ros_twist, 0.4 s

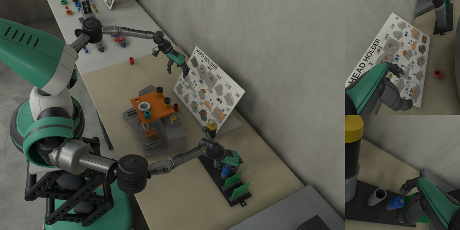R 686 -297 96, -1 0 -100, 100 -7 -1, 50, tips 14 14 124, 24 80 125, 7 79 125, -10 40 66, -21 39 59. L 633 278 173, 0 0 -100, -81 58 0, 68, tips 15 -5 124, 24 -89 126, 6 -88 126, -10 -40 66, -21 -38 59. Base. Camera 277 -881 1168, 18 65 -74, 96 -28 -1

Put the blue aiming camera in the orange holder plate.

right_twist: {linear: {x: 0.001, y: 0.000, z: -0.024}, angular: {x: 0.00, y: 0.00, z: 0.00}}
right_gripper: {position: 0.012}
right_thumb: {thumb_x: 0.000, thumb_y: 0.035, thumb_z: 0.000}
right_index: {index_x: 0.000, index_y: -0.040, index_z: 0.000}
right_middle: {middle_x: 0.000, middle_y: -0.038, middle_z: 0.000}
right_ring: {ring_x: 0.000, ring_y: 0.000, ring_z: 0.000}
right_little: {little_x: 0.000, little_y: 0.000, little_z: 0.000}
left_twist: {linear: {x: 0.000, y: 0.000, z: 0.000}, angular: {x: 0.00, y: 0.00, z: 0.00}}
left_gripper: {position: 0.068}
left_thumb: {thumb_x: 0.000, thumb_y: 0.000, thumb_z: 0.000}
left_index: {index_x: 0.000, index_y: 0.000, index_z: 0.000}
left_middle: {middle_x: 0.000, middle_y: 0.000, middle_z: 0.000}
left_ring: {ring_x: 0.000, ring_y: 0.000, ring_z: 0.000}
left_little: {little_x: 0.000, little_y: 0.000, little_z: 0.000}
cmd_vel: {linear: {x: 0.000, y: 0.000}, angular: {z: 0.000}}
